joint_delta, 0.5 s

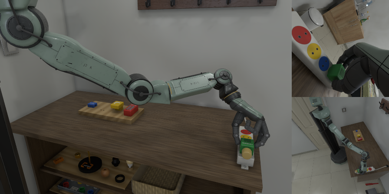R joints 2 49 48 -43 -81 27, 792 -178 869, -31 -38 -87, 78 -62 0, 44, tips 20 24 149, 31 88 150, 8 87 149, -14 51 68. Torso joints 596. Base. Camera 223 -778 1347, 26 90 -36, 96 -29 -3

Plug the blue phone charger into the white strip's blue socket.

R487487596507433446513t500493500i500507500m500507500r500498509 B500500500
